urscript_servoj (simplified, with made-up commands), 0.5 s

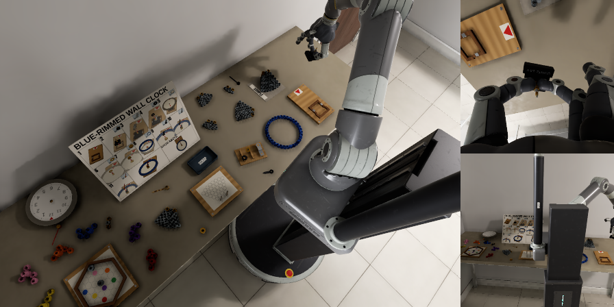R joints 59 50 3 76 -20 63 -44, 427 -555 157, 0 0 -100, 89 -46 0, 2, tips 0 -15 158, 30 95 176, 0 10 160, -30 95 176. Torso joints 832. Base. Camera 139 482 1049, 23 -37 -90, -75 -66 8
servoj([1.0246, 0.8799, 0.0607, 1.3231, -0.3544, 1.0968, -0.7735])
rq_move(252)
set_thumb([0.000, -0.015, 0.158])
set_index([0.030, 0.095, 0.176])
set_middle([0.000, 0.010, 0.160])
set_ring([-0.030, 0.095, 0.176])
set_torso([0.832])
set_base([0.000, 0.000, 0.0000])

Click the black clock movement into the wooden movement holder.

servoj([0.9779, 0.7517, -0.1033, 1.5800, -0.1553, 0.9498, -0.0888])
rq_move(254)
set_thumb([0.000, -0.007, 0.153])
set_middle([0.000, -0.003, 0.152])
set_ring([-0.030, 0.095, 0.177])
set_torso([0.833])
set_base([0.000, 0.000, 0.0004])
